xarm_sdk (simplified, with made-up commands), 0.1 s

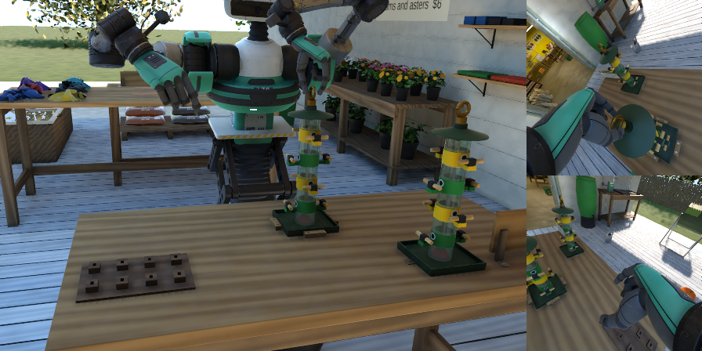R 560 -300 364, -20 38 -90, 88 48 1, 45, tips 15 6 125, 15 88 126, 7 43 74, -10 40 66, -21 39 59. L 444 45 385, 0 0 -100, -62 -78 0, 12, tips 15 -28 125, 15 -66 125, 7 -44 75, -10 -41 66, -22 -39 59. Base. Camera 1602 -411 546, -92 26 -31, 26 96 3
right.set_servo_cartesian([560.3, -299.6, 363.7, 179.5, -25.4, 119.0])
right.set_gripper_position(398)
right.move_thumb(15.0, 5.6, 124.5)
right.move_index(15.2, 88.1, 125.8)
right.move_middle(6.5, 43.0, 73.8)
right.move_ring(-10.2, 40.3, 66.0)
right.move_little(-21.5, 38.8, 59.3)
left.set_servo_cartesian([444.5, 44.9, 384.8, -179.9, 0.3, -38.3])
left.set_gripper_position(108)
left.move_thumb(15.0, -27.6, 124.6)
left.move_index(15.1, -65.8, 125.0)
left.move_middle(6.7, -43.7, 74.7)
left.move_ring(-9.7, -40.7, 65.7)
left.move_little(-21.7, -39.4, 59.3)
base.move(0.0, 0.0, 0.0)

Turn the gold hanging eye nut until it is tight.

right.set_servo_cartesian([560.2, -298.2, 363.3, 179.5, -25.3, 118.9])
right.set_gripper_position(399)
right.move_thumb(15.0, 5.7, 124.5)
right.move_index(15.2, 88.3, 125.8)
right.move_middle(6.6, 43.0, 73.9)
right.move_ring(-10.3, 40.6, 65.6)
right.move_little(-21.2, 39.5, 58.5)
left.set_servo_cartesian([443.9, 45.4, 379.4, -180.4, 0.2, -66.3])
left.set_gripper_position(107)
left.move_thumb(15.1, -27.6, 124.6)
left.move_index(15.0, -65.4, 125.9)
left.move_middle(6.6, -43.6, 74.7)
left.move_ring(-9.8, -40.7, 65.1)
left.move_little(-21.5, -39.4, 59.4)
base.move(0.1, 0.2, 0.0)
